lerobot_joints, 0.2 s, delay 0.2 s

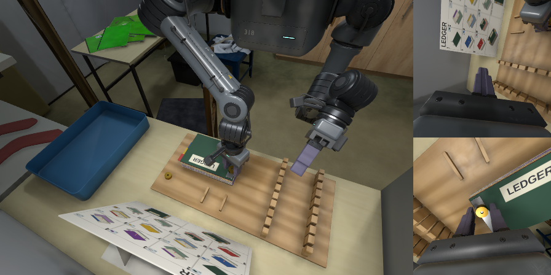R joints 105 -3 -129 90 -50 15 22, 457 14 70, 0 0 -100, -33 -94 0, 35. L joints 10 -6 -6 135 35 -100 57, 506 196 261, 72 -25 -65, -67 0 -74, 0. Torso joints 412. Base. Camera 817 141 704, -55 -33 -77, -43 90 -7
{"right_j1.pos": 104.8, "right_j2.pos": -2.6, "right_j3.pos": -129.2, "right_j4.pos": 89.9, "right_j5.pos": -50.3, "right_j6.pos": 15.1, "right_j7.pos": 21.7, "right_grip.pos": 38, "left_j1.pos": 10.4, "left_j2.pos": -6.3, "left_j3.pos": -6.1, "left_j4.pos": 135.4, "left_j5.pos": 34.8, "left_j6.pos": -99.8, "left_j7.pos": 56.7, "left_grip.pos": 0, "t1.pos": 411.8, "forward.pos": 0.0, "left.pos": 0.0, "turn_left.pos": 0.0}

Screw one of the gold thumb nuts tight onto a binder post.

{"right_j1.pos": 105.1, "right_j2.pos": -2.7, "right_j3.pos": -129.6, "right_j4.pos": 90.1, "right_j5.pos": -49.6, "right_j6.pos": 15.2, "right_j7.pos": -28.8, "right_grip.pos": 38, "left_j1.pos": 10.5, "left_j2.pos": -6.2, "left_j3.pos": -6.1, "left_j4.pos": 135.4, "left_j5.pos": 34.8, "left_j6.pos": -99.9, "left_j7.pos": 56.8, "left_grip.pos": 0, "t1.pos": 411.3, "forward.pos": 0.0, "left.pos": 0.0, "turn_left.pos": 0.0}
